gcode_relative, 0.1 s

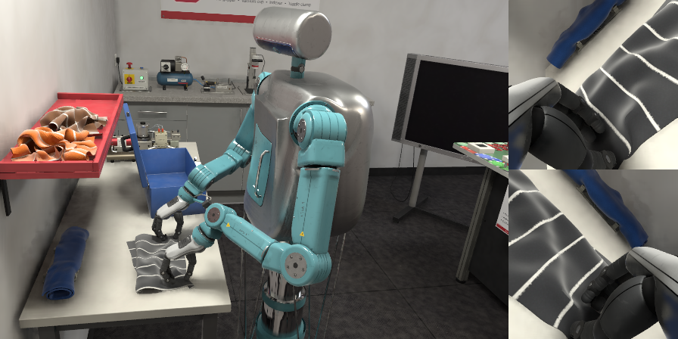R 376 -114 16, 3 0 -100, 99 11 3, 24, tips 15 24 125, 21 62 125, 4 63 125. L 355 112 17, 4 -1 -100, -100 -1 -4, 23, tips 15 -24 125, 21 -63 125, 4 -62 125. Base. Camera 405 1156 768, -21 -90 -37, -98 20 6

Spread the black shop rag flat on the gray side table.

T1 G91 G1 X0.0 Y0.0 Z0.0 A0.0 B0.0 C0.0 S13.9
T1 M100 (thumb) 0.0 1.2 0.1
T1 M100 (index) 0.0 -1.5 0.0
T1 M100 (middle) 0.0 -1.4 0.0
T2 G91 G1 X0.0 Y0.0 Z0.0 A0.0 B0.0 C0.0 S14.4
T2 M100 (thumb) 0.0 -1.0 0.0
T2 M100 (index) 0.0 1.0 0.0
T2 M100 (middle) 0.0 1.5 0.0
